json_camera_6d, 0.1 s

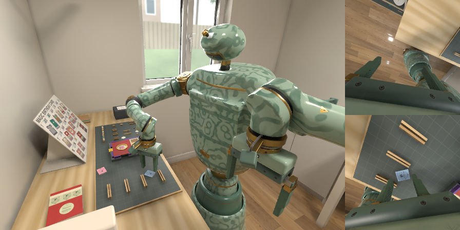R -103 230 741, 0 92 38, -92 -15 35, 50. L 183 171 384, 0 92 39, -55 -33 76, 110. Base. Camera 555, 1 -92 -39
{"right": {"position": [-0.103, 0.230, 0.741], "rotation": [-0.382, 0.354, -0.854, -0.924, -0.150, 0.351], "gripper": 0.050}, "left": {"position": [0.183, 0.171, 0.384], "rotation": [-0.832, 0.215, -0.511, -0.555, -0.330, 0.764], "gripper": 0.110}, "base": [0.000, 0.000, 0.000]}

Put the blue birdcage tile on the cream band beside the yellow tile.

{"right": {"position": [-0.104, 0.236, 0.743], "rotation": [-0.379, 0.355, -0.855, -0.925, -0.150, 0.348], "gripper": 0.050}, "left": {"position": [0.183, 0.171, 0.384], "rotation": [-0.832, 0.216, -0.511, -0.555, -0.330, 0.764], "gripper": 0.110}, "base": [0.000, 0.000, 0.000]}
